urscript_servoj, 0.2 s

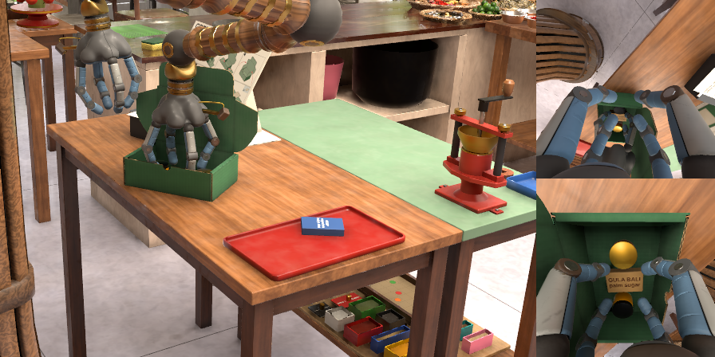R joints 10 75 -110 98 71 -73 -64, 532 117 48, 0 0 -100, -92 39 0, 80, tips 0 -51 179, 51 -1 178, -1 49 178, -52 1 179. L joints 78 85 -110 134 74 -69 -49, 476 301 166, 6 -17 -98, 29 95 -14, 50, tips 0 35 179, 35 0 179, 0 -35 179, -34 0 179. Torso joints 414. Base. Camera -630 -1225 724, 69 63 -37, 68 -73 4
servoj([0.1808, 1.3086, -1.9129, 1.7118, 1.2456, -1.2793, -1.1186]) # right
rq_move(151) # right
set_thumb([0.000, -0.051, 0.179]) # right
set_index([0.051, -0.001, 0.178]) # right
set_middle([-0.001, 0.049, 0.178]) # right
set_ring([-0.052, 0.001, 0.179]) # right
servoj([1.3615, 1.4836, -1.9273, 2.3352, 1.2911, -1.2066, -0.8493]) # left
rq_move(190) # left
set_thumb([0.000, 0.035, 0.179]) # left
set_index([0.035, 0.000, 0.179]) # left
set_middle([0.000, -0.035, 0.179]) # left
set_ring([-0.034, 0.000, 0.179]) # left
set_torso([0.414])
set_base([0.000, 0.000, 0.0000])

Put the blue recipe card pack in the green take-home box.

servoj([0.1959, 1.3670, -1.8777, 1.7813, 1.2962, -1.3200, -1.0914]) # right
rq_move(109) # right
set_thumb([0.000, -0.068, 0.179]) # right
set_index([0.070, 0.000, 0.179]) # right
set_middle([0.000, 0.068, 0.179]) # right
set_ring([-0.070, 0.000, 0.179]) # right
servoj([1.3617, 1.4844, -1.9262, 2.3359, 1.2924, -1.2071, -0.8493]) # left
rq_move(189) # left
set_index([0.034, 0.000, 0.179]) # left
set_ring([-0.035, 0.000, 0.179]) # left
set_base([0.000, 0.000, -0.0004])
